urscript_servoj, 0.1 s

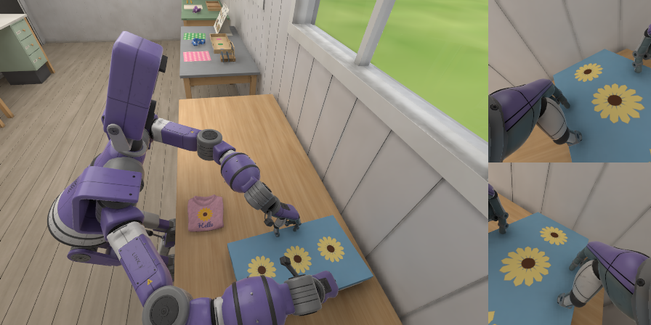R joints 100 67 -60 69 92 -60 -6, 608 -439 92, -2 17 -99, 99 10 0, 34, tips 16 14 124, 15 83 126, 6 44 75, -10 40 66. L joints 118 -22 -88 48 49 -74 85, 591 -251 92, 2 -17 -98, -99 -10 0, 34, tips 16 -14 125, 15 -82 126, 6 -44 74, -10 -40 66. Torso joints 338. Base. Camera 331 -621 841, 17 69 -70, 98 -20 4
servoj([1.7446, 1.1624, -1.0451, 1.2110, 1.6037, -1.0398, -0.1016]) # right
rq_move(164) # right
set_thumb([0.016, 0.014, 0.124]) # right
set_index([0.015, 0.083, 0.126]) # right
set_middle([0.006, 0.044, 0.075]) # right
set_ring([-0.010, 0.040, 0.066]) # right
servoj([2.0629, -0.3866, -1.5306, 0.8430, 0.8613, -1.2926, 1.4761]) # left
rq_move(165) # left
set_thumb([0.016, -0.014, 0.125]) # left
set_index([0.015, -0.082, 0.126]) # left
set_middle([0.006, -0.044, 0.074]) # left
set_ring([-0.010, -0.040, 0.066]) # left
set_torso([0.338])
set_base([0.000, 0.000, 0.0000])

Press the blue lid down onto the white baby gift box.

servoj([1.7484, 1.1724, -1.0409, 1.2236, 1.6016, -1.0456, -0.0919]) # right
rq_move(81) # right
set_thumb([0.015, -0.013, 0.122]) # right
set_index([0.015, 0.099, 0.125]) # right
set_middle([0.006, 0.043, 0.074]) # right
servoj([2.0786, -0.3751, -1.5367, 0.8759, 0.8659, -1.3065, 1.4948]) # left
rq_move(85) # left
set_thumb([0.014, 0.012, 0.122]) # left
set_index([0.015, -0.097, 0.126]) # left
set_middle([0.006, -0.043, 0.074]) # left
set_base([0.000, 0.000, -0.0001])
